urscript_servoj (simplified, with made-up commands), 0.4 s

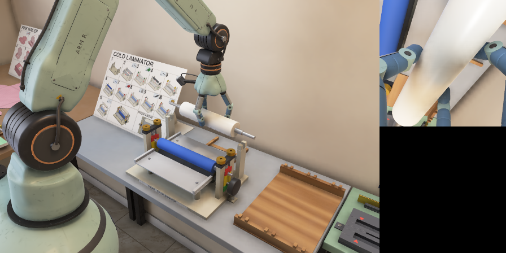R joints 8 19 105 1 48 -5, 454 -69 186, 0 -1 -100, 100 -7 0, 64, tips 0 -34 148, 37 23 147, -37 23 147. Torso joints 279. Base. Camera -254 -571 644, 67 55 -49, 63 -77 0
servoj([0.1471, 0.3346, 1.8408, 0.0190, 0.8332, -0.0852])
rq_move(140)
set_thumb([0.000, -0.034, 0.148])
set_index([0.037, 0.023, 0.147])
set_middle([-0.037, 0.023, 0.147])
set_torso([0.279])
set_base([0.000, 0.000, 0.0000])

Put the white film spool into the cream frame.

servoj([0.1009, 0.3659, 1.8666, 0.0116, 0.7753, -0.1103])
rq_move(166)
set_thumb([0.000, -0.012, 0.141])
set_index([0.028, 0.007, 0.144])
set_middle([-0.029, 0.008, 0.144])
set_base([0.000, 0.000, -0.0001])
